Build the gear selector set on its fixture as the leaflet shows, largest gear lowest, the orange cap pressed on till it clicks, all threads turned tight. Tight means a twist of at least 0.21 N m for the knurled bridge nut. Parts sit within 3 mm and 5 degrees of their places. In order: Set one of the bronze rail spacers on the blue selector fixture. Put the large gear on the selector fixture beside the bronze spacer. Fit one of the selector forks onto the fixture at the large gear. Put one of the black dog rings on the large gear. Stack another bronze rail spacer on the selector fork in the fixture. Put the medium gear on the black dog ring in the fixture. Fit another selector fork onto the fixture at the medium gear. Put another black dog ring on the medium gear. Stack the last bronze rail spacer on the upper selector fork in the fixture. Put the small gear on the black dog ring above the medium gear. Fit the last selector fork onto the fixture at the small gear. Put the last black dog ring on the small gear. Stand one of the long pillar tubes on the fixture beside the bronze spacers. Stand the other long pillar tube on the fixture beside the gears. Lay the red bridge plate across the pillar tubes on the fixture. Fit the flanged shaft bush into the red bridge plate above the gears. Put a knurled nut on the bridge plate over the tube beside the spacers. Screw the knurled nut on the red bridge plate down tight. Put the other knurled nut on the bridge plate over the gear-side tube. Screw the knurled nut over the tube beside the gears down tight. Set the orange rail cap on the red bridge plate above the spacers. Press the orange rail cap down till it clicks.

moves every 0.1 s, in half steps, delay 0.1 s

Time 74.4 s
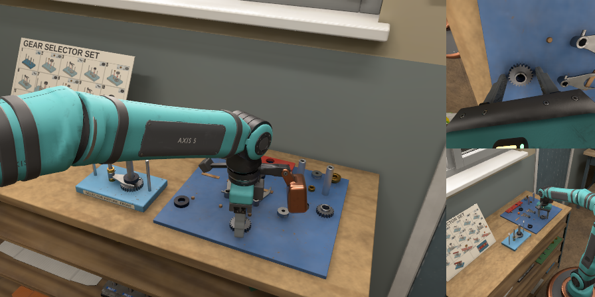C532 R515654414500600499512501599061

hold
R499496498502500500480
hold
hold
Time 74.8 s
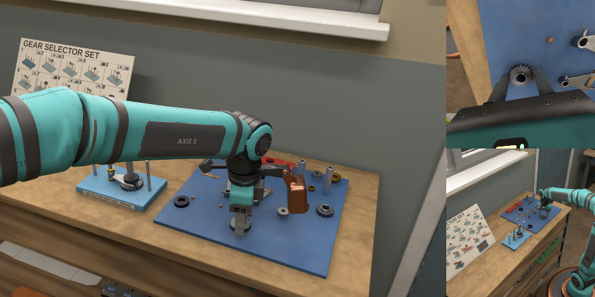C532 R515654414500600500512500599049

R498498500
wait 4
R498498500500500500500
hold
hold
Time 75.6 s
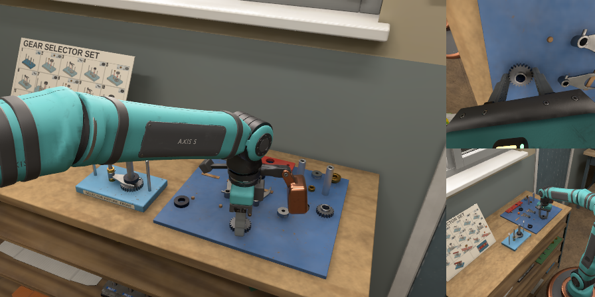C532 R515654414500600500512500599049

R498482500
R496462501
R486424505500498500500
R468396512500496500500
